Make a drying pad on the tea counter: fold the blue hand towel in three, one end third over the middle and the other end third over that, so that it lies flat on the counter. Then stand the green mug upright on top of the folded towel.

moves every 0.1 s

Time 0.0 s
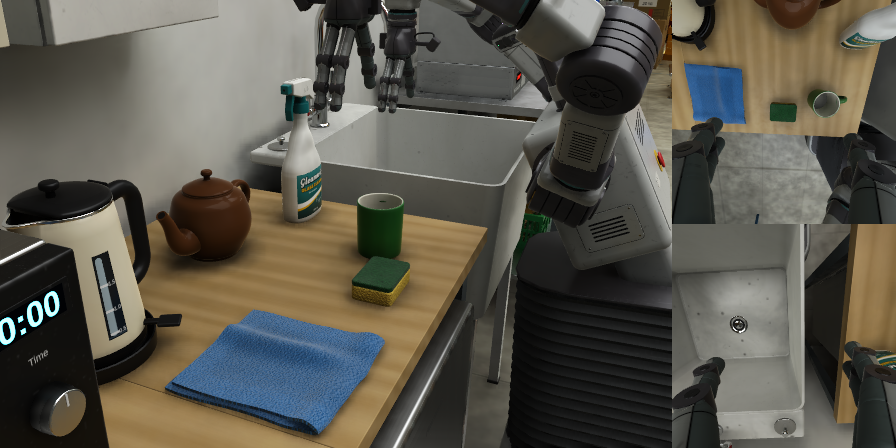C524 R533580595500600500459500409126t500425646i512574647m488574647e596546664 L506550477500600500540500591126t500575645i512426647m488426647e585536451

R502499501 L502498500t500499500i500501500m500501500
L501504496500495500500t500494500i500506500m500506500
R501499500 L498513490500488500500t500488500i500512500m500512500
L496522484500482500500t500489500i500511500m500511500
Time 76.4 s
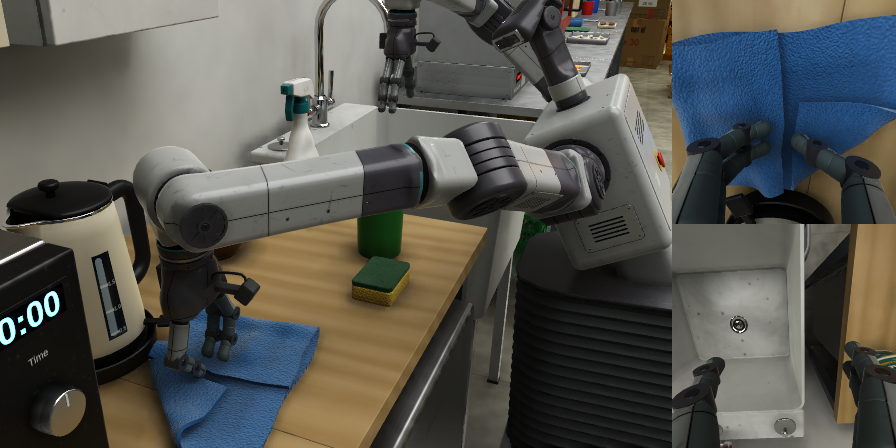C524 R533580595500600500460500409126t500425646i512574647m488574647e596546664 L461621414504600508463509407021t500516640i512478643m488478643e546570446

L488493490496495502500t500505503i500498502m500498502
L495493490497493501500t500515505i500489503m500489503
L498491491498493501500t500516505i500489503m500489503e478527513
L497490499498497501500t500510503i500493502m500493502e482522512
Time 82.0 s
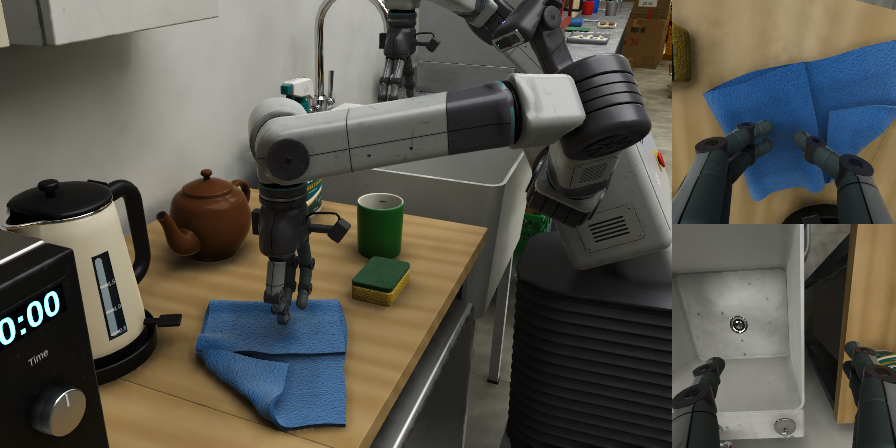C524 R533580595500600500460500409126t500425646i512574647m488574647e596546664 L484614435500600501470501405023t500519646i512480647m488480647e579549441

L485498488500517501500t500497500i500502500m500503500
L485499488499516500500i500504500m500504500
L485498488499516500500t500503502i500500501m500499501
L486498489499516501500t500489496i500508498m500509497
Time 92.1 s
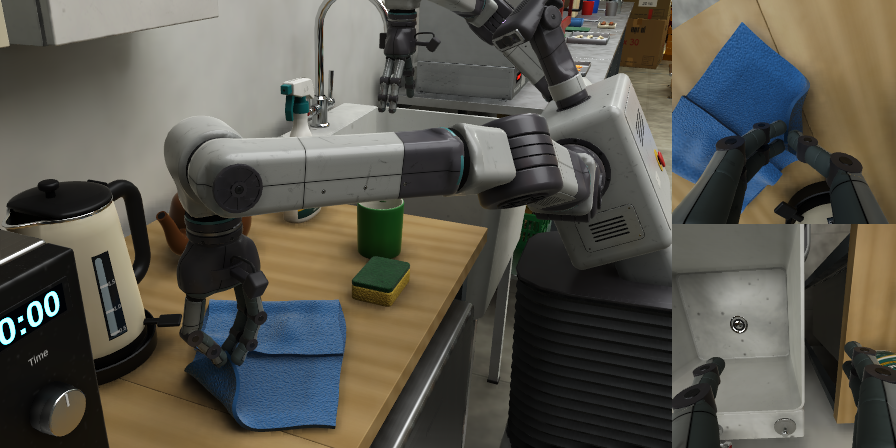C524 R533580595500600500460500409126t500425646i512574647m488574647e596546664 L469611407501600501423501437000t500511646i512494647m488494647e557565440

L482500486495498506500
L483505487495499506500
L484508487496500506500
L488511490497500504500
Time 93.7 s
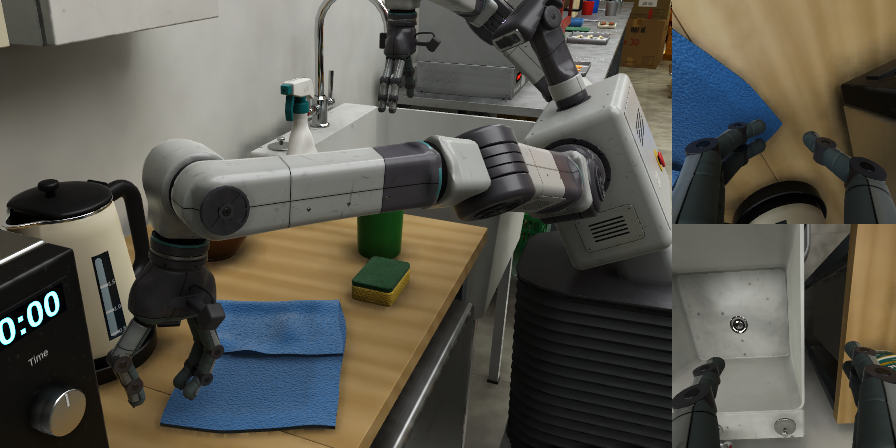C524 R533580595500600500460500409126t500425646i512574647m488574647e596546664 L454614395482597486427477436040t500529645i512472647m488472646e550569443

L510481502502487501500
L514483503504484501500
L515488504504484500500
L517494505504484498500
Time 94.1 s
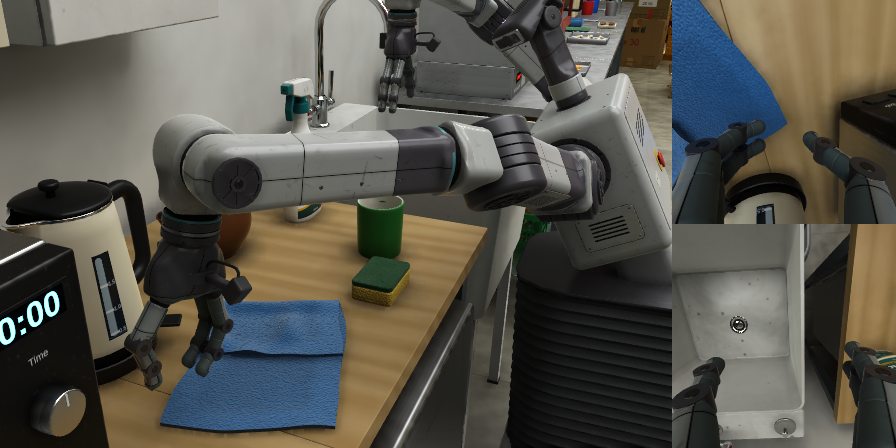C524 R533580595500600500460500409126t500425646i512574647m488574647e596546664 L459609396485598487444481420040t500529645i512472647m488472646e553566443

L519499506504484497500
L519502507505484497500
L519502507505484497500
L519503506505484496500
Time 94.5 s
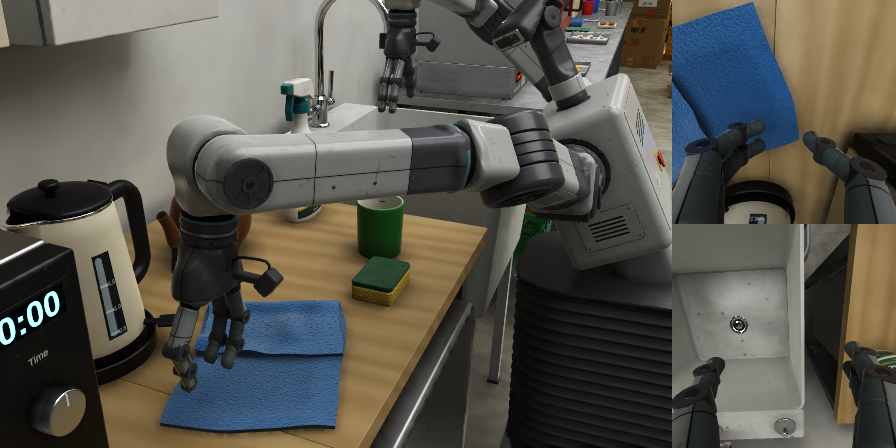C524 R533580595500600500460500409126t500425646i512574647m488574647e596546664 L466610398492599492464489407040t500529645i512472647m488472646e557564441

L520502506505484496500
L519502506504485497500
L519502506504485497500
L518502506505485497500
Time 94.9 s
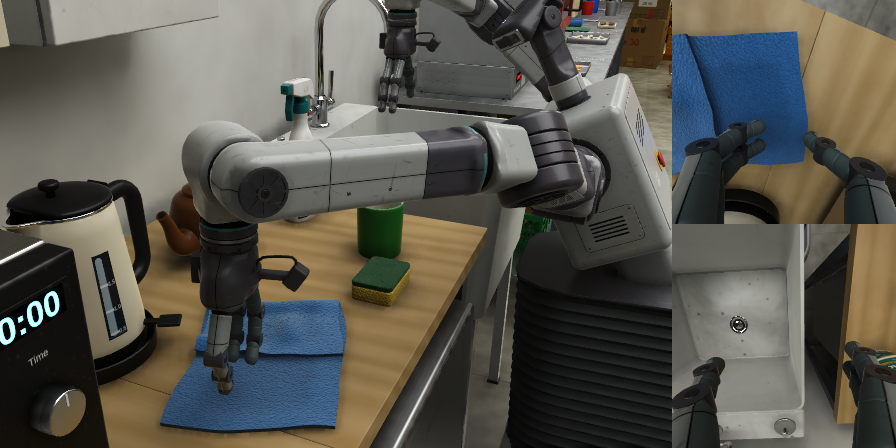C524 R533580595500600500460500409126t500425646i512574647m488574647e596546664 L474612401498600497487497401040t500529645i512472647m488472646e562563438

L516502505504487497500
L510501503502493498500
L505499502
hold
L502498501500500500500
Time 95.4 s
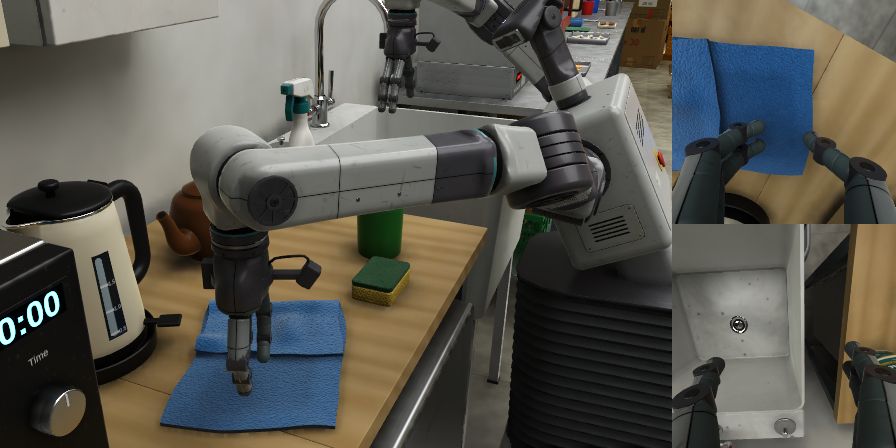C524 R533580595500600500460500409126t500425646i512574647m488574647e596546664 L477613402500600500496500400040t500529645i512472647m488472646e565563437

L502499500e496506500
L503506500501500500500
L503514499
L503518498501499501500
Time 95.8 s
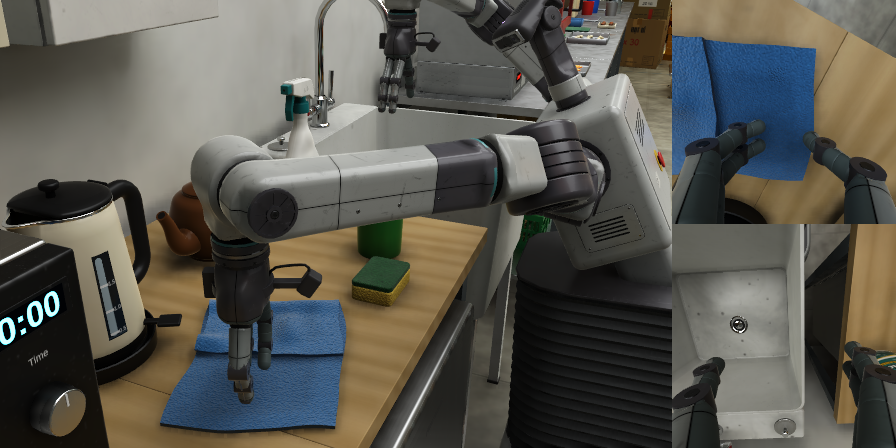C524 R533580595500600500460500409126t500425646i512574647m488574647e596546664 L477615401500600501496501400040t500529645i512472647m488472646e565566436

L503518498501499501500
L502514499
L502509501
L502503501
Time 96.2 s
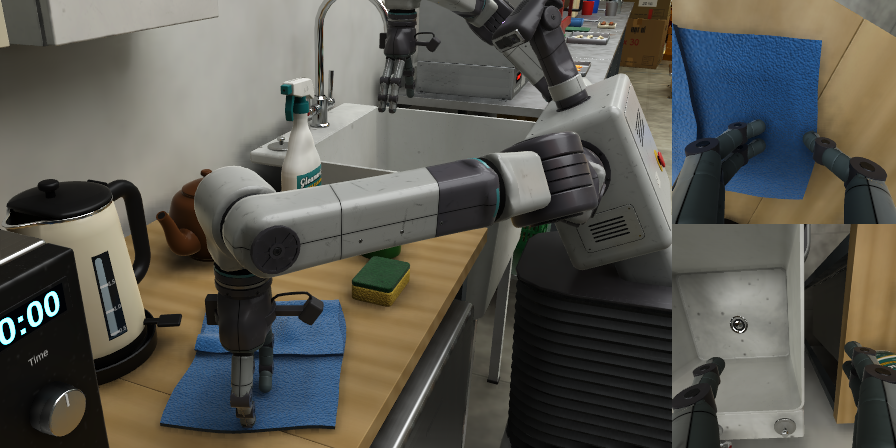C524 R533580595500600500460500409126t500425646i512574647m488574647e596546664 L477623400500600502497502400040t500529645i512472646m488472646e566568434

L502501501t500499500
hold
Lt500497500i500502500m500502500
Lt500495500i500505500m500504500
L502500501
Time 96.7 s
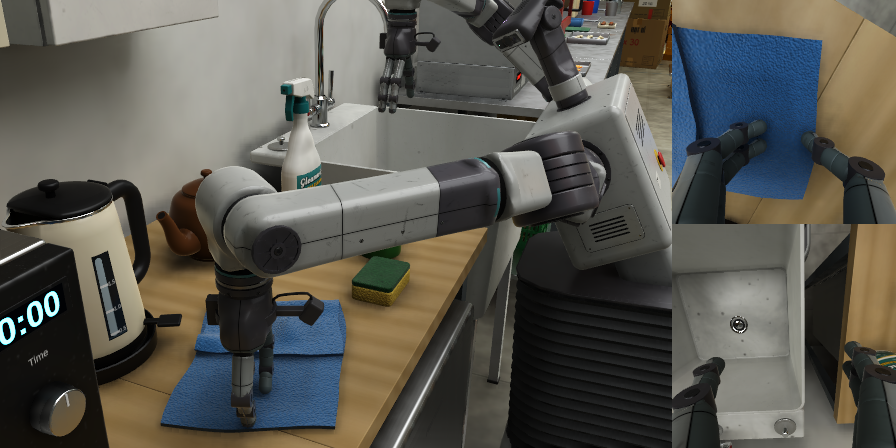C524 R533580595500600500460500409126t500425646i512574647m488574647e596546664 L477623400499600502497502400036t500527645i512474646m488474646e566568434

Lt500496500i500505500m500504500
Lt500496500i500505500m500504500
Lt500496500i500505500m500504500
Lt500496500i500505500m500504500
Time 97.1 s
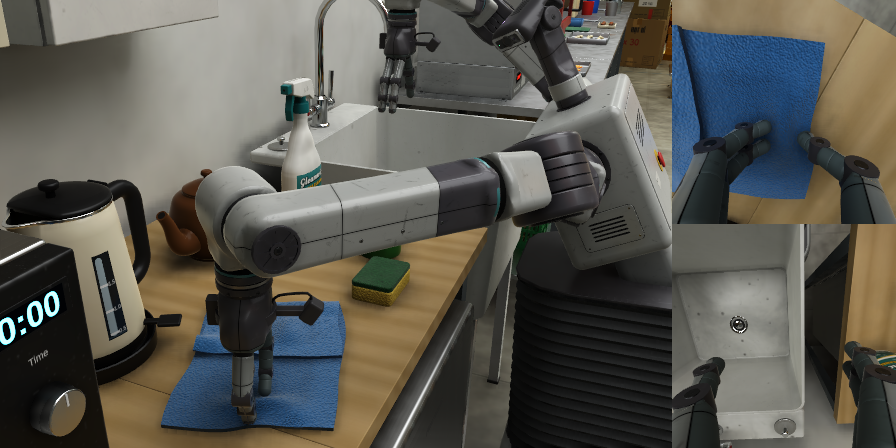C524 R533580595500600500460500409126t500425646i512574647m488574647e596546664 L477623400500600502497502400027t500523645i512479647m488478646e566568434

Lt500496500i500505500m500504500
Lt500496500i500505500m500504500
Lt500496500i500505500m500504500
Lt500496500i500505500m500504500
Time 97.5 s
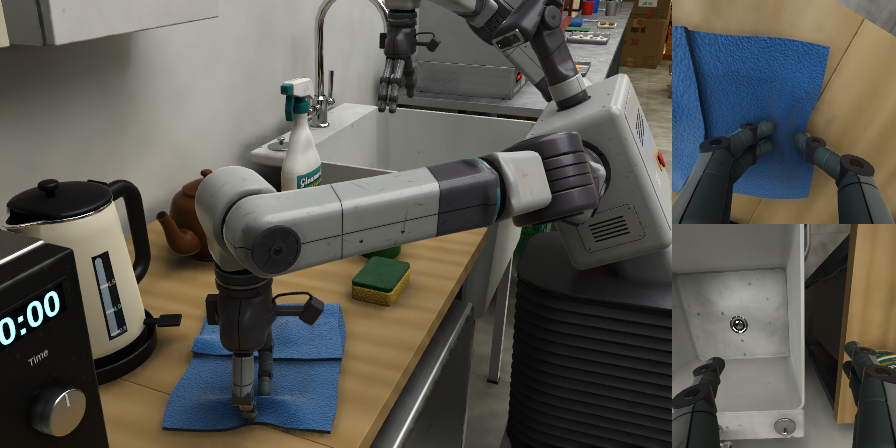C524 R533580595500600500460500409126t500425646i512574647m488574647e596546664 L477623400500600502497502400019t500519645i512483647m488483646e566568434

Lt500496500i500505500m500504500
Lt500496501i500506500m500504501
Lt500496500m500504500
Lt500495500i500506500m500505500
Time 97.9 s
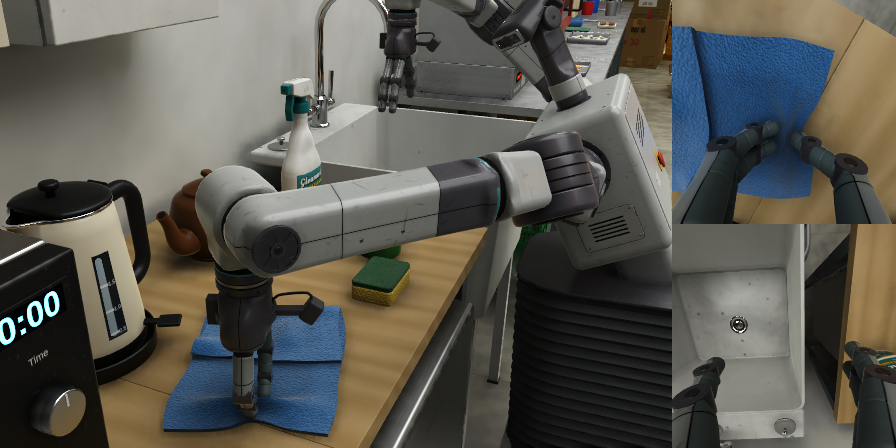C524 R533580595500600500460500409126t500425646i512574647m488574647e596546664 L477623400499600502497502400010t500514646i512488647m488487647e566568434

Lt500495500i500506500m500505500
Lt500495500i500506499m500505500
Lt500495500i500506500m500505500
Lt500499500i500507500m500506500
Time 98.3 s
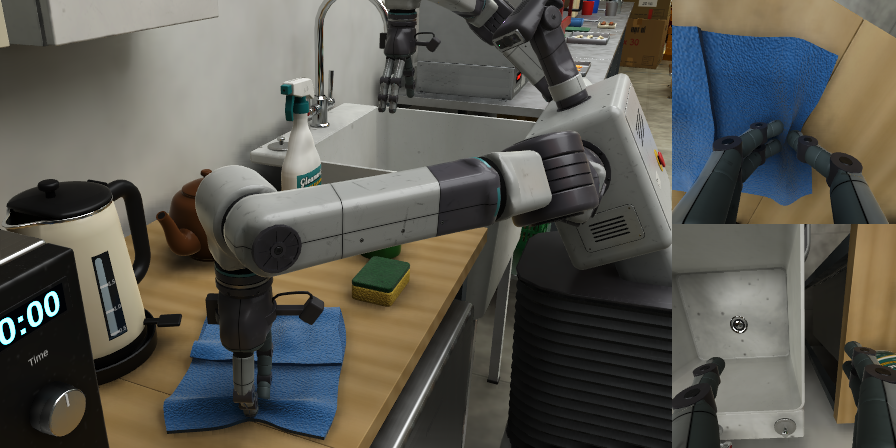C524 R533580595500600500460500409126t500425646i512574647m488574647e596546664 L477623400499600502497502400004t500512646i512492648m488490647e566568434

Lt500499499i500507499m500506499
Li500502498m500507499
Lm500507499
Lt500496498i500505498m500503498
Lt500492497i500509497m500505497
Lt500488495i500512496m500508496
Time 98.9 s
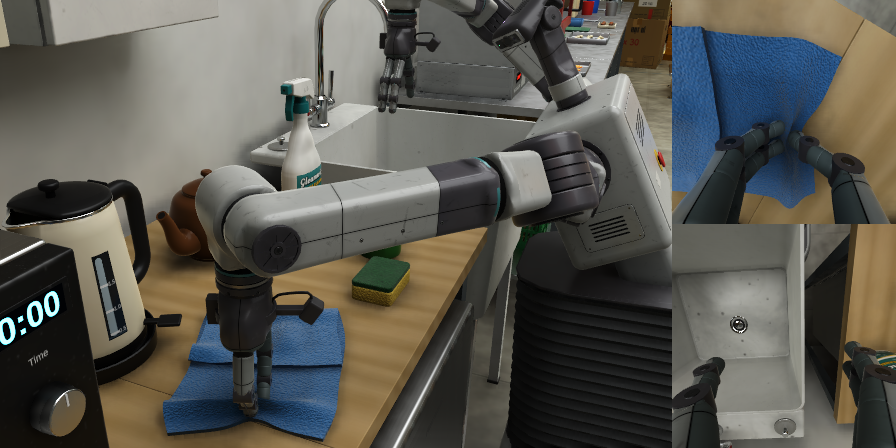C524 R533580595500600500460500409126t500425646i512574647m488574647e596546664 L477623401499600502497502400002t500513646i512494647m488494647e566568434

Lt500487495i500512495m500509496
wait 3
L502500501
hold
L502499501
L502498501
hold
L502497501
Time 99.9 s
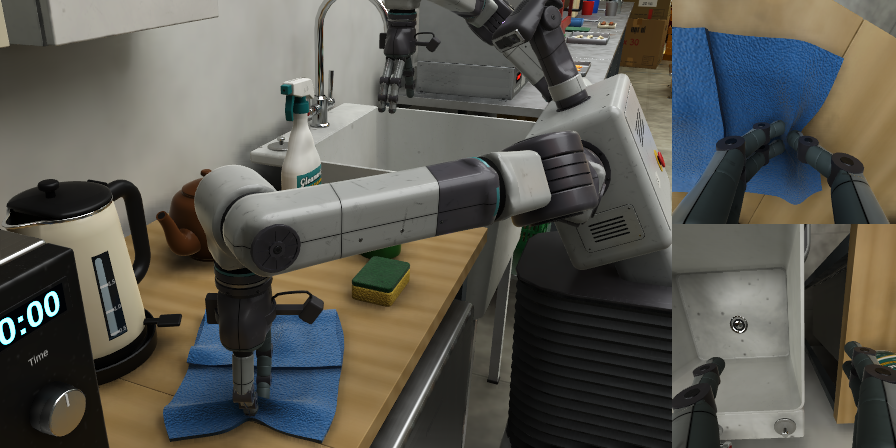C524 R533580595500600500460500409126t500425646i512574647m488574647e596546664 L477623401500600502497502400000t500512646i512495647m488495647e566568434

hold
L502497500
hold
L502497501
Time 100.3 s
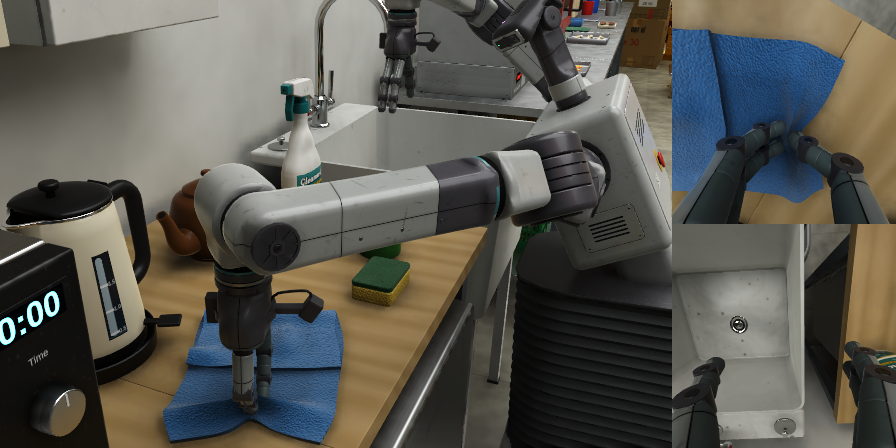C524 R533580595500600500460500409126t500425646i512574647m488574647e596546664 L477622400500600502497502400000t500512646i512495647m488495647e566568434

L502493505498500500500
L502489508495500500500
L503485509493500501500
L503484511492500501500
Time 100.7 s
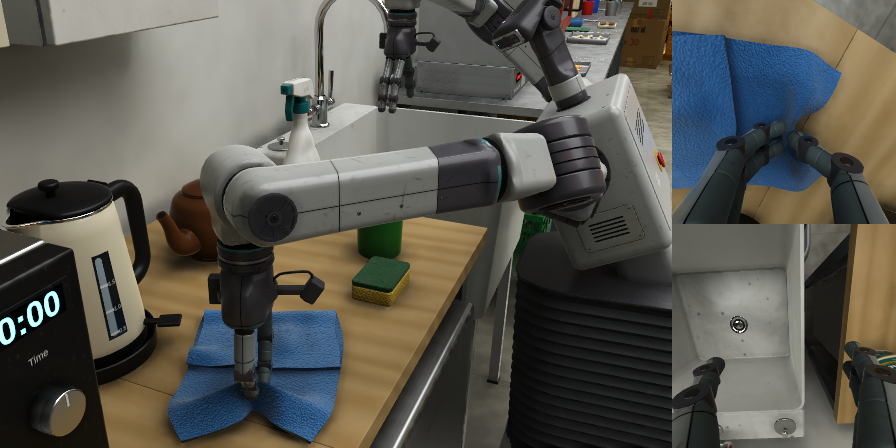C524 R533580595500600500460500409126t500425646i512574647m488574647e596546664 L477618403499600494497494400000t500512646i512495647m488495647e568564435

L502484510492500500500
L502486509494500500500
L502491506496500500500
hold
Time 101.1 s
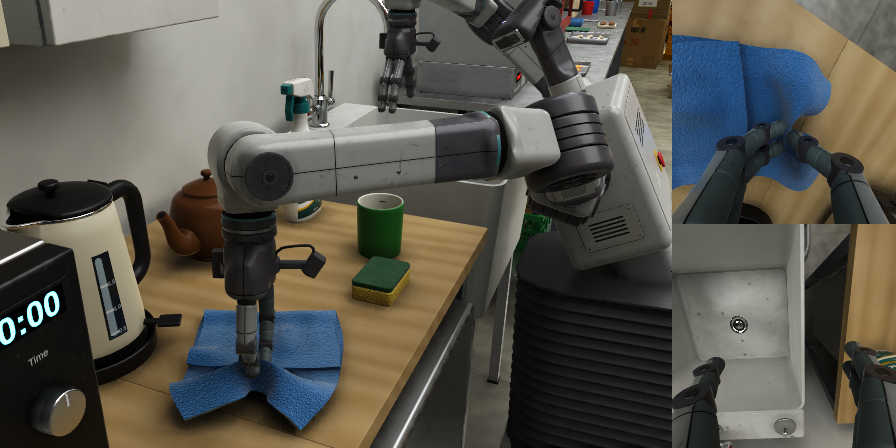C524 R533580595500600500460500409126t500425646i512574647m488574647e596546664 L478614406500599486497486401000t500512646i512495647m488495646e570558438

hold
hold
hold
hold
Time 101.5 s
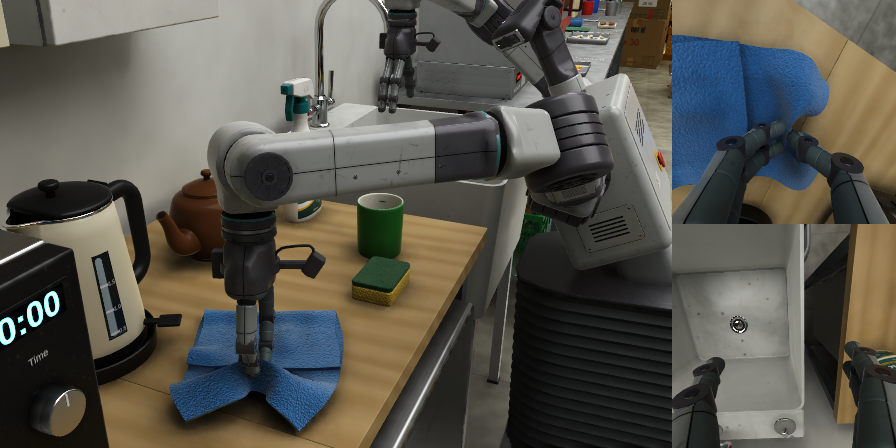C524 R533580595500600500460500409126t500425646i512574647m488574647e596546664 L477614406500599486497486401000t500512646i512495647m488495646e570558438

L501498501
hold
hold
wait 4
L502492507498500501500
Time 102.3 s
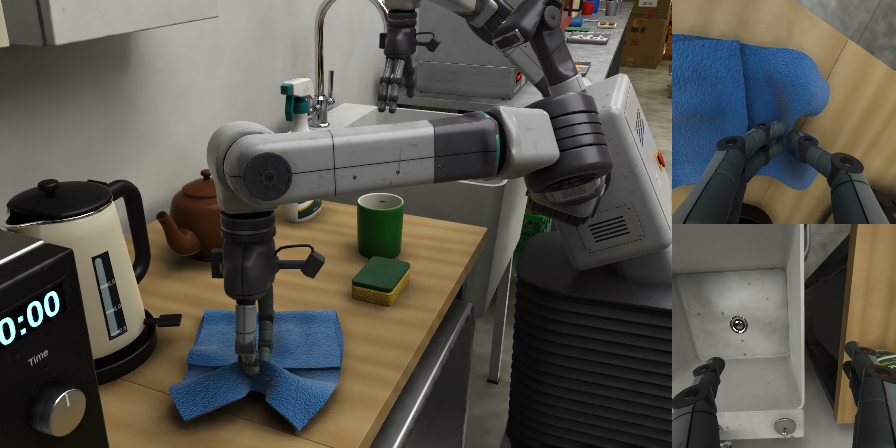C524 R533580595500600500460500409126t500425646i512574647m488574647e596546664 L477614406500599486497486401000t500512646i512495647m488495646e570558438

L502486514496500501500
L502482520495500500500
L503484523494500500500
L503490526493500500500
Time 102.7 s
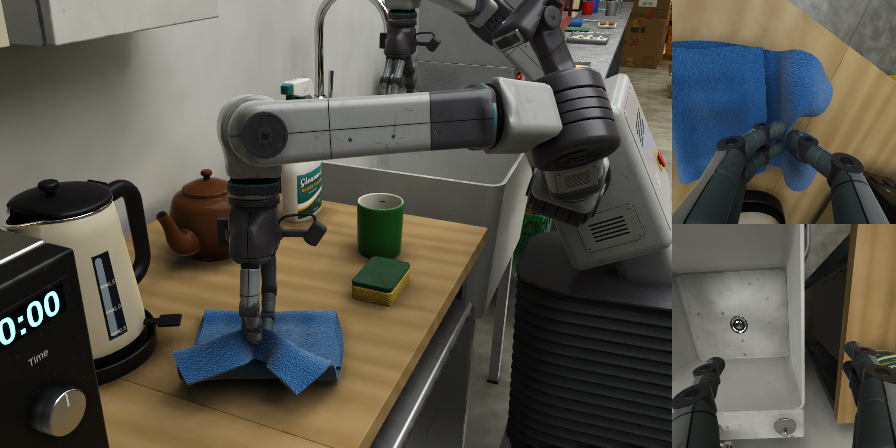C524 R533580595500600500460500409126t500425646i512574647m488574647e596546664 L477608414499598479497479402000t500512646i512495647m488495646e572552441

L503497527493500500500
L502504527493500500500
L502509523494500501500
L502512519495500501500
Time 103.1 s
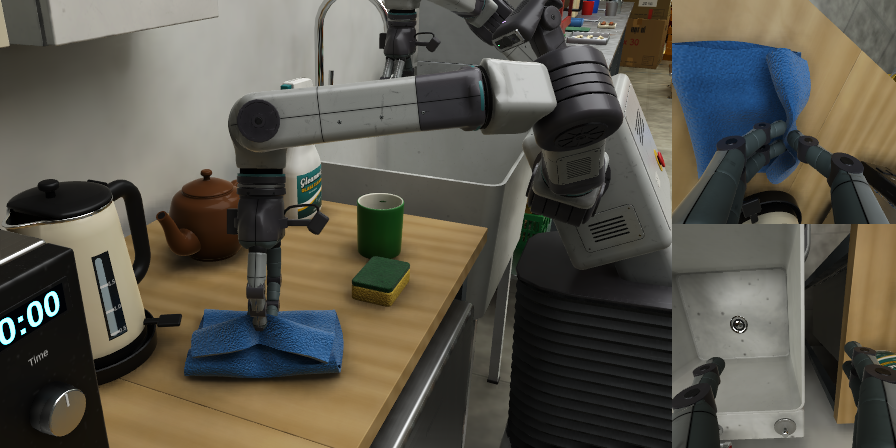C524 R533580595500600500460500409126t500425646i512574647m488574647e596546664 L478611425499595468498468405000t500512646i512495647m488495646e573546444

L502512515496500500500
L502511512496500500500
L502508509497500500500
L502503506t500492496i500505497m500503498
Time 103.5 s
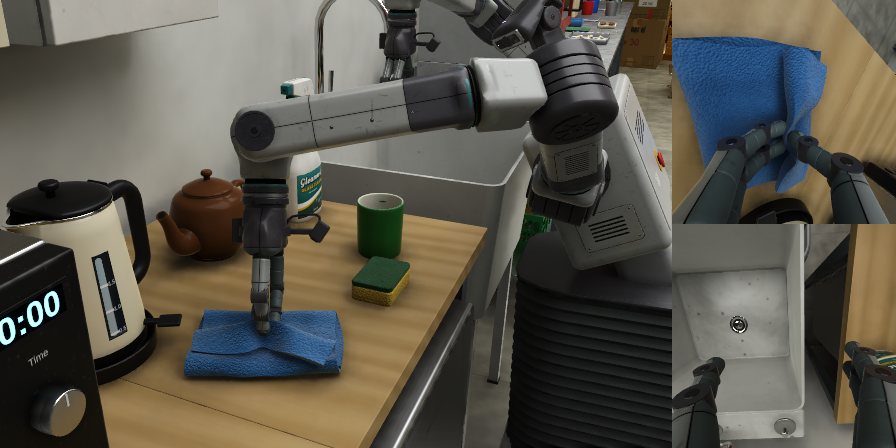C524 R533580595500600500460500409126t500425646i512574647m488574647e596546664 L478616430499593463498463407000t500512646i512495647m488495646e572545446

L502499504t500499499i500496499m500495500
L501496503t500504499i500490499m500489500
L501494503t500506500i500489500m500489501
L502492503
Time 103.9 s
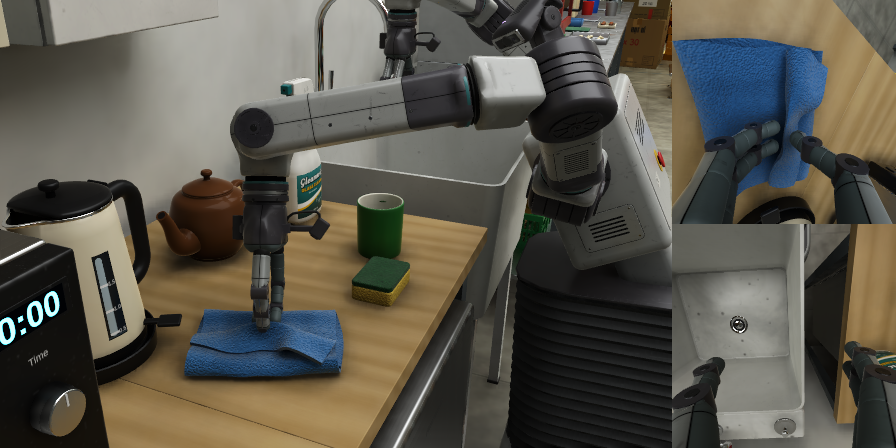C524 R533580595500600500460500409126t500425646i512574647m488574647e596546664 L478615431499593463498463407013t500516645i512486646m488486647e572544447

L502489503t500502500i500496500m500497500
L501484502i500499500
L501481498503500500500t500497500i500503500m500503500
L502485492509500500500t500495500i500504500m500505500
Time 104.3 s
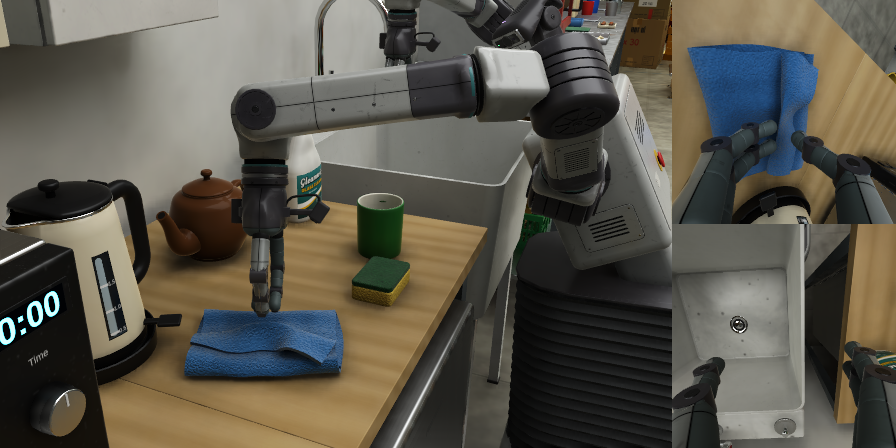C524 R533580595500600500460500409126t500425646i512574647m488574647e596546664 L478609431499594466498466406014t500516645i512485647m488485647e573543447

L501491485514500500500i500505500
L501496482516500500500t500495500i500505500m500505500
L501497482516500500500t500495500i500505500m500505500
L501497484515500499500t500495500i500505500m500505500
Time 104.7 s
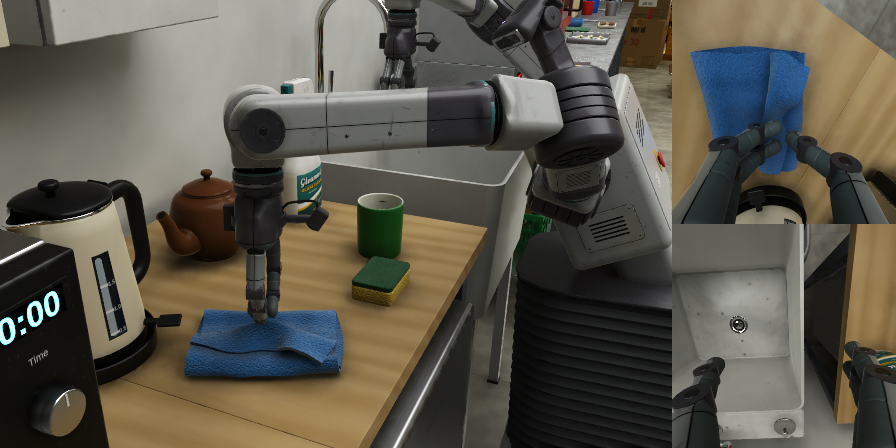C524 R533580594500600500460500409126t500425646i512574647m488574647e596546664 L478608424499599490498489401002t500509645i512491647m488491647e573551441

L501497486514500499500t500495500i500505500m500505500
L501498491509500500500t500499500i500501500m500501500
Lt500496499i500503499m500504499
Lt500492496i500506497m500506497
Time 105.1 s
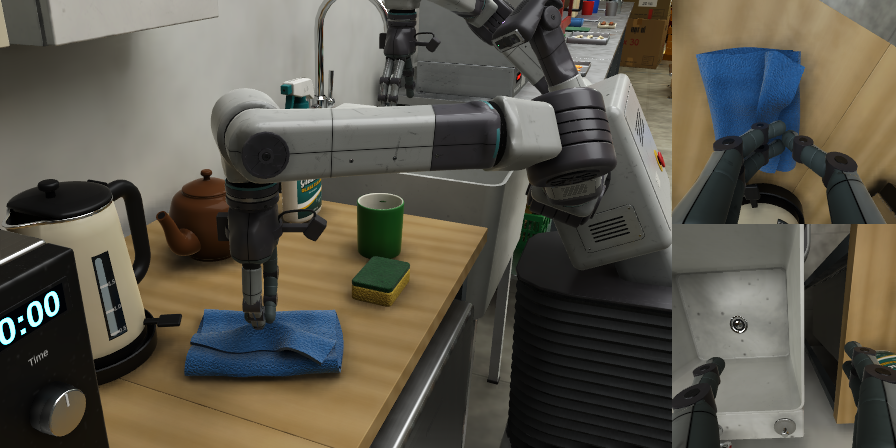C524 R533580595500600500460500409126t500425646i512574647m488574647e596546664 L478608421500600501497501400000t500506645i512494646m488495646e571556438

Lt500490495i500508496m500508496
L502499500500500500500t500494497i500505498m500505498
L501506497504502500500t500499500i500501500m500501500
L500513494508503499500
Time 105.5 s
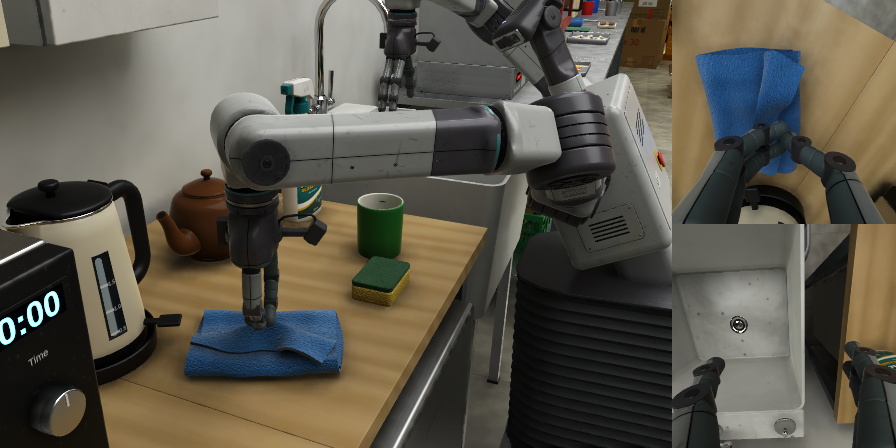C524 R533580595500600500460500409126t500425646i512574647m488574647e596546664 L478609420500600505496505400000t500504645i512495646m488496646e571558437

L499518492510504499500t500499500i500501500
L499519492510504499500
L500516496507502499500
L501512500503501500500
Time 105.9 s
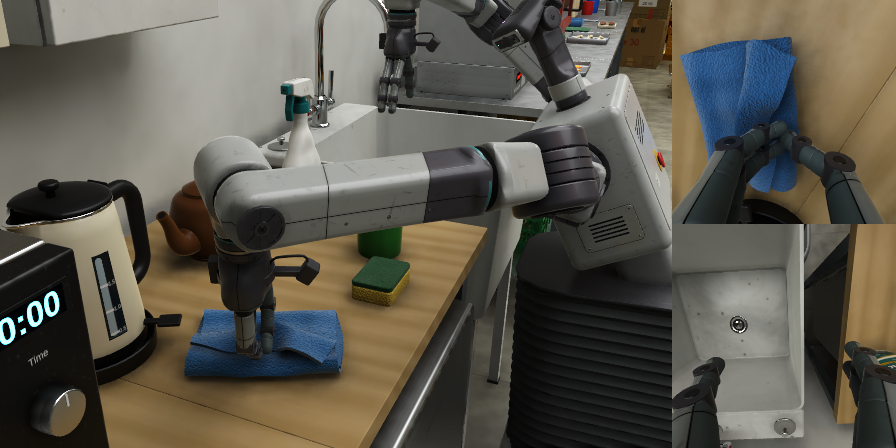C524 R533580594500600500460500409126t500425646i512574647m488574647e596546664 L476617417502599517492517402000t500505645i512495646m488495646e567566435

L503509502
L503506503
L502502506496500501500t500501500i500499500m500499500
L502500509493500501500t500502500i500498500m500498500
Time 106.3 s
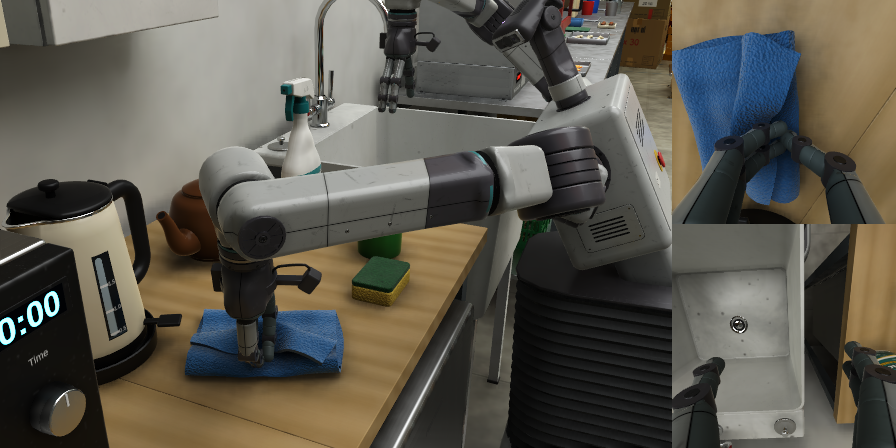C524 R533580594500600500460500409126t500425646i512574647m488574647e596546664 L477621419501599513491513401000t500505645i512495646m488495646e568566434

L503497510495500501500t500509501i500491501m500491501e501497501
L503498509497500500500t500504501i500496501m500496501
L502498509t500508501i500491501m500491501
L503497509499500500500t500502500i500495501m500495501
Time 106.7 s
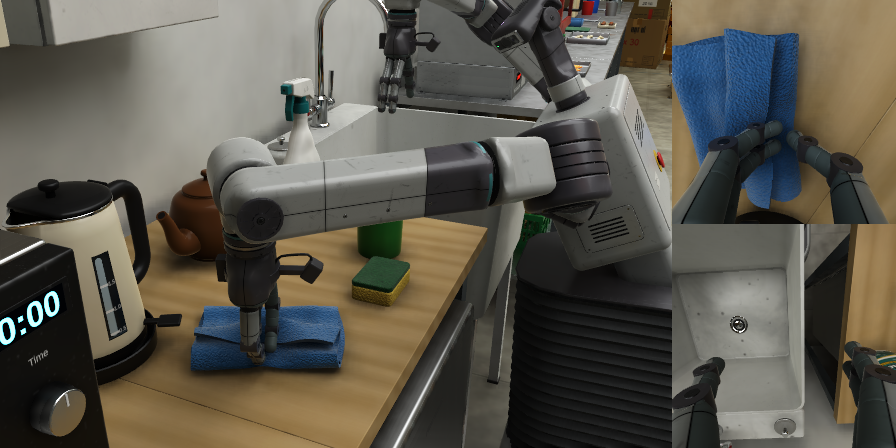C524 R533580595500600500460500409126t500425646i512574647m488574647e596547664 L477620423501600509491509401007t500513646i512489646m488489647e570564434

L503498510499500500500t500507500i500489501m500489500
L503498509498500501500t500502499i500494500m500494499
L503498509t500506499i500490499m500490499
L503498509499500500500t500503500i500494500m500494500
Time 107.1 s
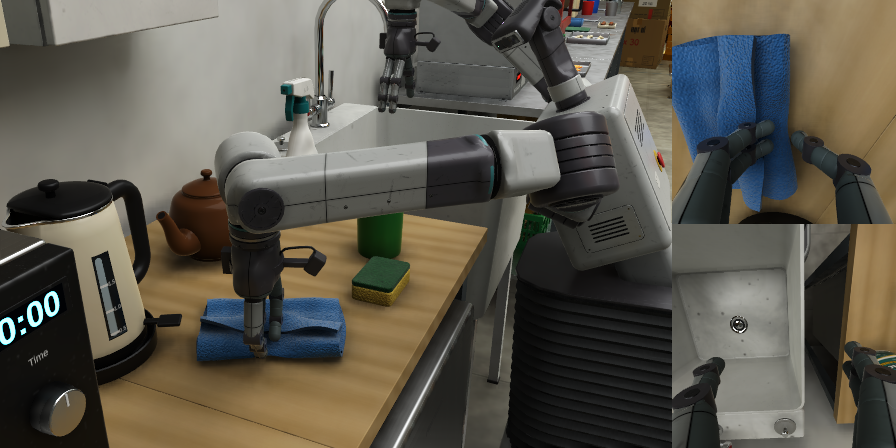C524 R533580595500600500460500409126t500425646i512574647m488574647e596546664 L478620426501600507491507401021t500518645i512480646m488480646e572562435

L502498509499500500500t500508500i500489499m500494500
L502498510499500500500t500505500i500492500m500499501
L502498509t500509500i500488500m500494501
L502498508t500505500i500496500m500497500
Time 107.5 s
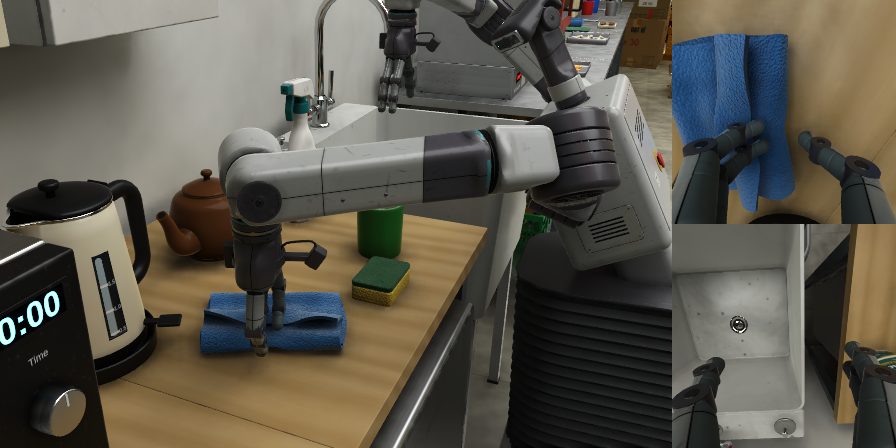C524 R533580595500600500460500409126t500425646i512574647m488574647e596546664 L478620430501600506491506401037t500526645i512470646m488475647e572561435

L503497507t500508500i500496501m500491500
L503495506t500511500i500494501m500485500
L502488504t500515500i500489501m500480500
L502479502t500518500i500485500m500482500
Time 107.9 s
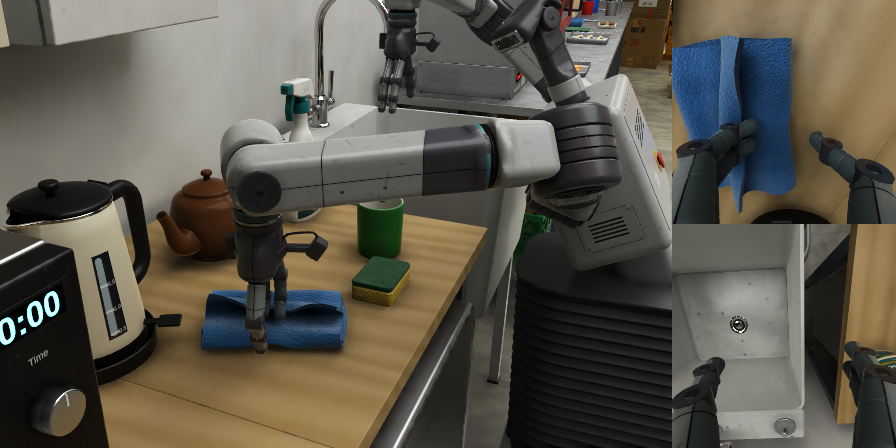C524 R533580595500600500460500409126t500425646i512574647m488574647e596546664 L478617432501600506491506401062t500539646i512461647m488459647e573560436

L505470504498500500500t500518500i500482500m500484500
L509466508496500501500t500518500i500482500m500484500
L511468510496500501500t500516500i500484500m500485500
L511474510496500500500i500490499
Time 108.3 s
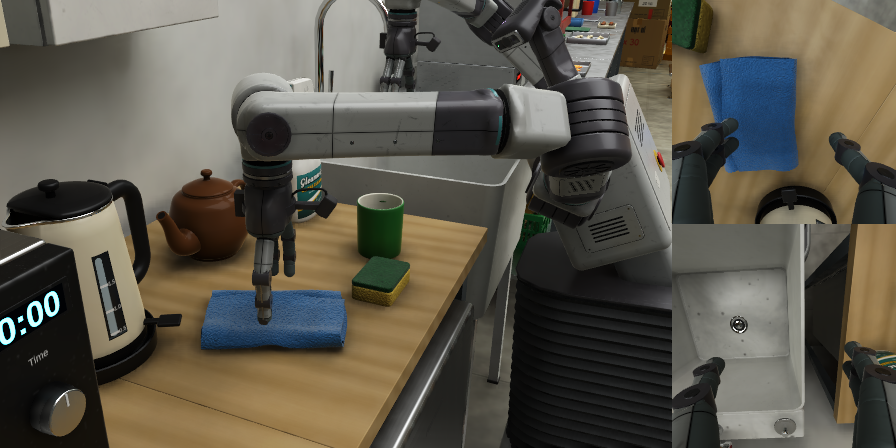C524 R533580595500600500460500409126t500425646i512574647m488574647e596546664 L481605435500600501491501400104t500561646i512440647m488440647e576554438

L507485506
hold
L501499500i500499500
hold
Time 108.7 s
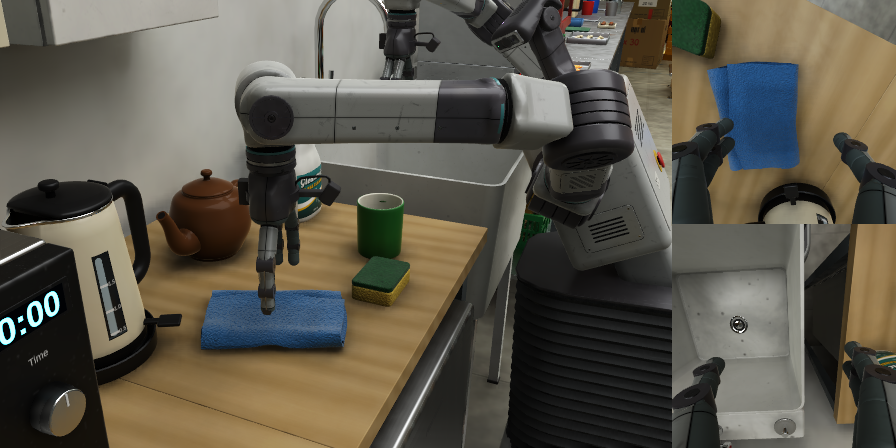C524 R533580594500600500460500409126t500425646i512574647m488574647e596547664 L482603436501600500491500400110t500564646i512437647m488437647e577552439

L503497502500501501500
L506494508500504501500
L510491516500507500500
L514487524500510500500
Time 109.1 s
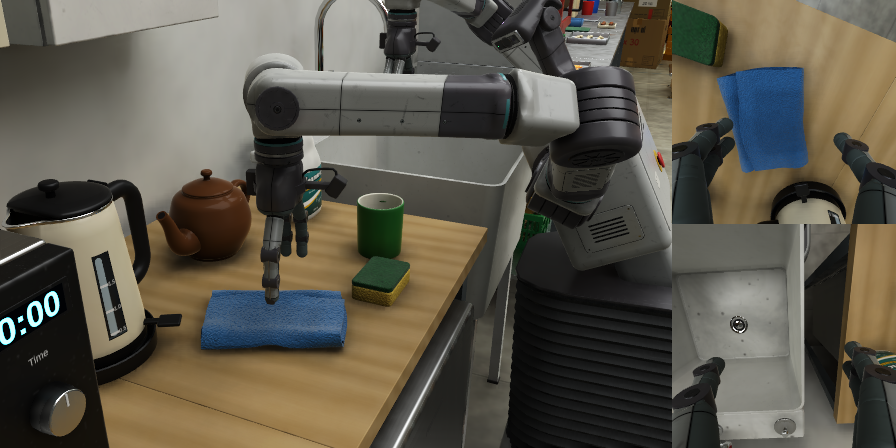C524 R533580595500600500460500409126t500425646i512574647m488574647e596546664 L484601441500600500484500401110t500564646i512437647m488437647e579551439

L518485530500513500500
L521483534500516500500
L522482536500517500500
L522483537500517500500e506499499
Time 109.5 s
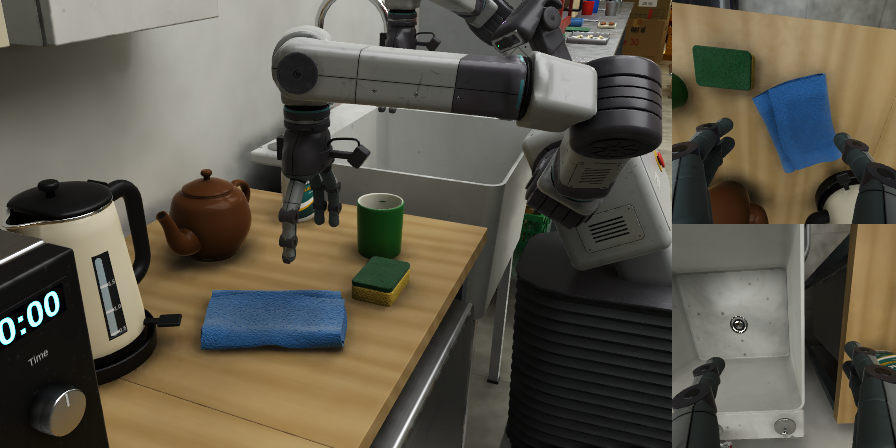C524 R533580595500600500460500409126t500425646i512574647m488574647e596546664 L493594455500600499461499408110t500564646i512437647m488437647e585548440

L521484538500517500500
L522488538501517500500
L522491537501517500500
L522493537500517500500
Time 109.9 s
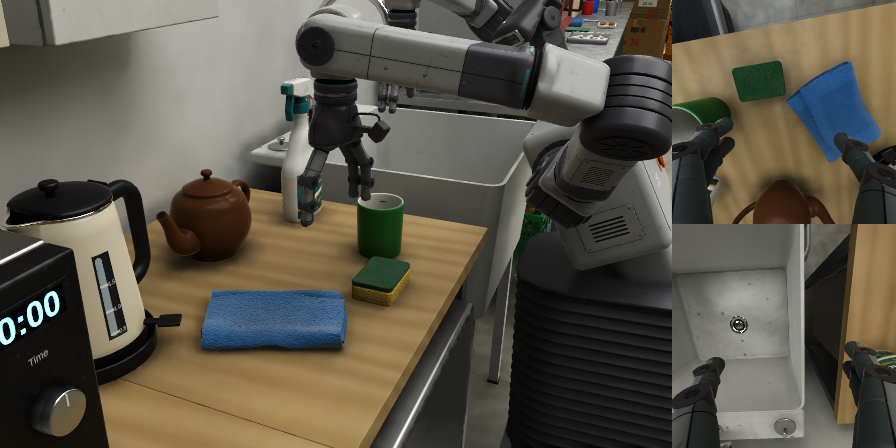C524 R533580595500600500460500409126t500425646i512574647m488574647e596546664 L501590472499600499438499421110t500564646i512437647m488437647e589548439

L522496537500517500500
L521498536501517499500
L521500537501517499500
L522501538500517500500
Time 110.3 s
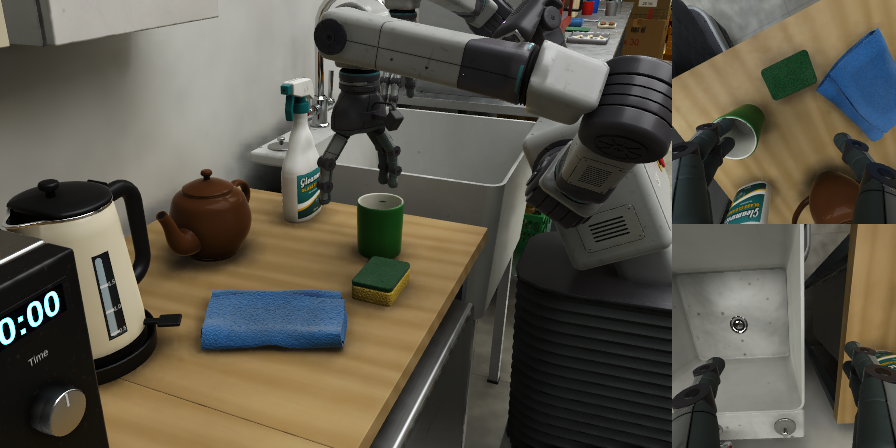C524 R533580595500600500460500409126t500425646i512574647m488574647e596546664 L509590486500600500422499437110t500564646i512437647m488437647e590548439

L522501537500517500500
L520500535501516500500
L518500531501514500500
L514500523500511500500
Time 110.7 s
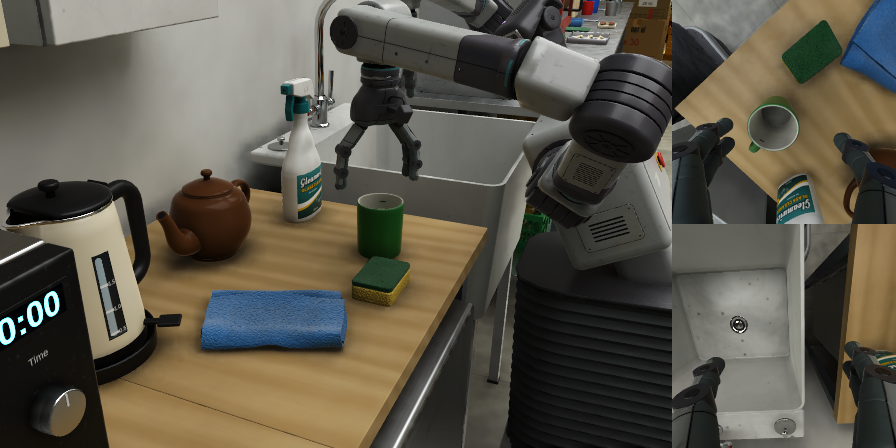C524 R533580595500600500460500409126t500425646i512574647m488574647e596546664 L518591502499600499409499459110t500564646i512437647m488437647e588548439

L511499517500508500500
L507499509501504500500
hold
hold
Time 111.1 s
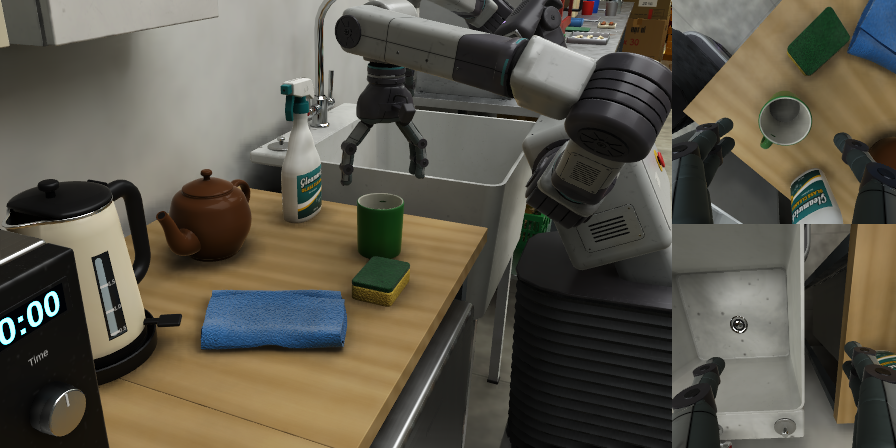C524 R533580595500600500460500409126t500425646i512574647m488574647e596546664 L520591505499600500407499464110t500564646i512437647m488437647e587548440

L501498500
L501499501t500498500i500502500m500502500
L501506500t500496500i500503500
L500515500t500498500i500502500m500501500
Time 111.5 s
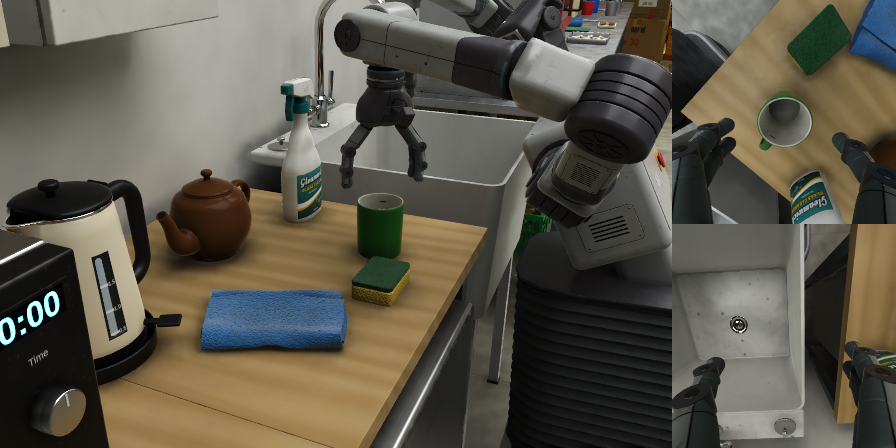C524 R533580595500600500460500409126t500425646i512574647m488574647e596546664 L519593505499600500407499464106t500562646i512439647m488439647e587548439

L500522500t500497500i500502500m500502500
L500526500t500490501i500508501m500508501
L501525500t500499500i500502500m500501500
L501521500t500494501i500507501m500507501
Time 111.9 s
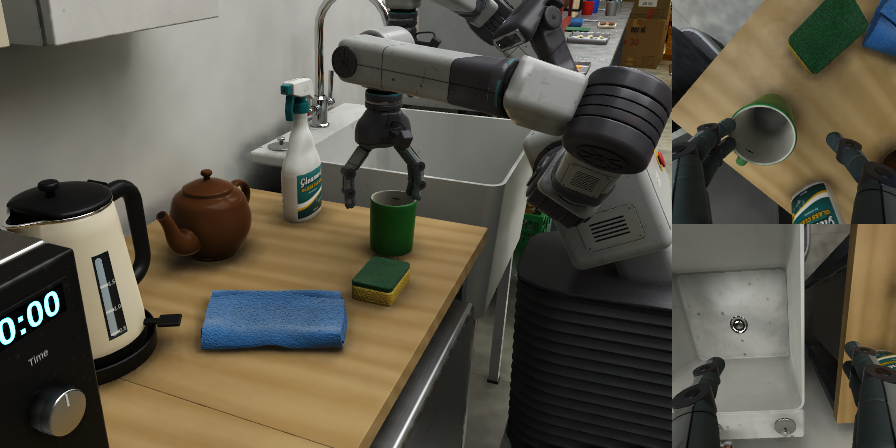C524 R534580595500600500460500409126t500425646i512574647m488574647e596546664 L520601506501600501407501464102t500557646i512439645m488437646e585551437

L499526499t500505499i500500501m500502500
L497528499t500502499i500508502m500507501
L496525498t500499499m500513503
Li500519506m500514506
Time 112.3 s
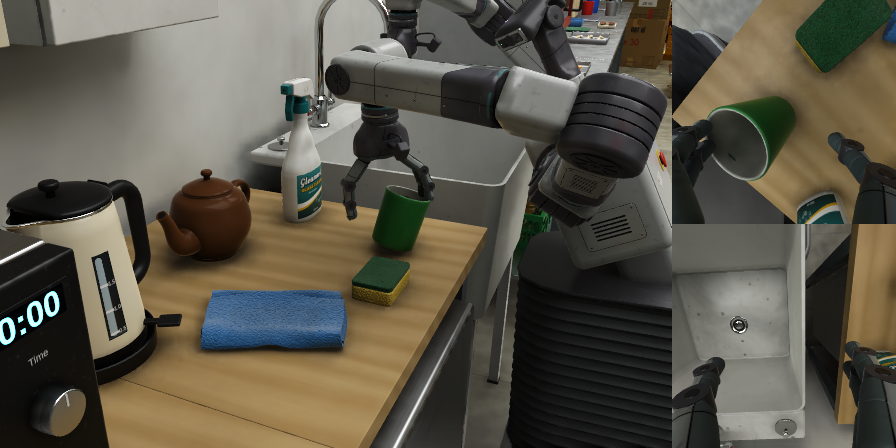C524 R533581595500600500460500409126t500425646i512574647m488574647e595547664 L520606506507600503407507465121t500557645i512419638m488419639e582553437

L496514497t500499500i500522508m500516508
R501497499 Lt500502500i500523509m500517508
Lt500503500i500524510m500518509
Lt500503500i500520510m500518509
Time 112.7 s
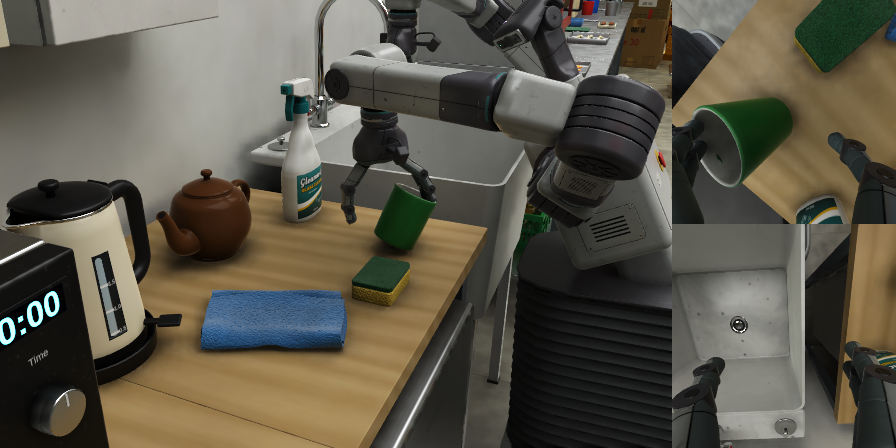C524 R533580595500600500460500409126t500425646i512574647m488574647e595547664 L520608506506600503407507464126t500558645i512413636m488412637e582554437

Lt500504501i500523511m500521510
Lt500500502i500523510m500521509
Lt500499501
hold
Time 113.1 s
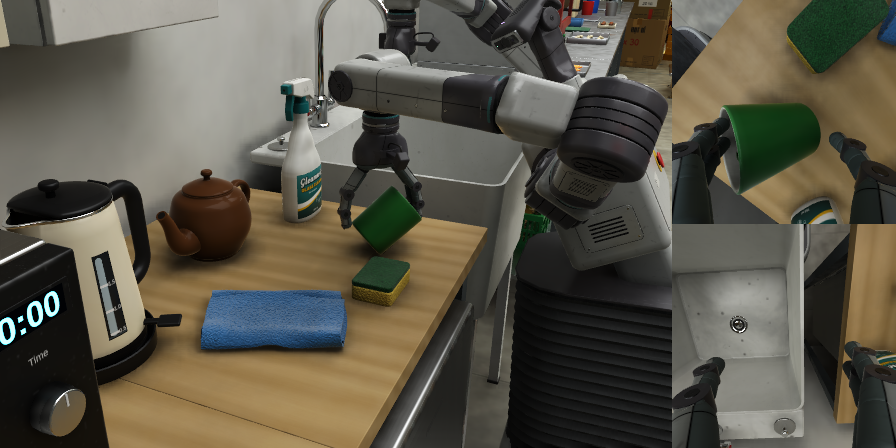C524 R533580594500600500460500409126t500425646i512574647m488574647e595546664 L519610505500600501407500464109t500559647i512434647m488433647e584554436

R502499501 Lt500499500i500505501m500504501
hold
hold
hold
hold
